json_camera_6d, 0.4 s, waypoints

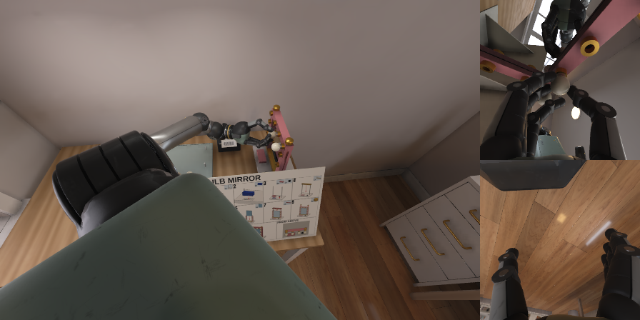R 264 923 700, 8 67 74, 73 -54 42, 126, tips 0 -79 143, 23 77 145, 0 78 144, -23 78 145. L 112 -96 707, 94 12 -33, -3 -91 -40, 22, tips 0 20 144, 23 -14 147, 0 -20 146, -23 4 143. Base. Head 49 53. Camera 1527, 0 -60 -80
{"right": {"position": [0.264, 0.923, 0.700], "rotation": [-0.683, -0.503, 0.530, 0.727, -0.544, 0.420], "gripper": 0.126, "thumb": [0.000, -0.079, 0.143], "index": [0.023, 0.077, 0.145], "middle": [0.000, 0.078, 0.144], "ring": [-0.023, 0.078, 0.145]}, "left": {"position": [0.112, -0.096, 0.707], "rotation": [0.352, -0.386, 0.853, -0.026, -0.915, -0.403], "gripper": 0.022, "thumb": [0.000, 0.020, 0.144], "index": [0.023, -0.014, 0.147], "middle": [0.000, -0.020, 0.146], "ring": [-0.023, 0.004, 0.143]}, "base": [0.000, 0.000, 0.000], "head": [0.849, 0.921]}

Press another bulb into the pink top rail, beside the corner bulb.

{"right": {"position": [0.263, 0.923, 0.700], "rotation": [-0.683, -0.503, 0.530, 0.727, -0.544, 0.420], "gripper": 0.126, "thumb": [0.000, -0.080, 0.143], "index": [0.023, 0.077, 0.145], "middle": [0.000, 0.078, 0.144], "ring": [-0.023, 0.078, 0.145]}, "left": {"position": [0.112, -0.095, 0.707], "rotation": [0.352, -0.385, 0.853, -0.025, -0.915, -0.403], "gripper": 0.029, "thumb": [0.000, 0.025, 0.145], "index": [0.023, -0.019, 0.147], "middle": [0.000, -0.024, 0.147], "ring": [-0.023, -0.001, 0.143]}, "base": [0.000, 0.000, 0.000], "head": [0.847, 0.921]}
